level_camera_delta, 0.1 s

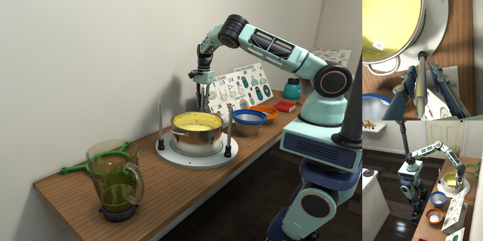R 115 416 1268, -1 100 -1, -78 0 63, 31. Base. Camera 564, 0 37 93, 100 0 0

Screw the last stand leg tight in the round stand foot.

R500499500501441501500 B500500500
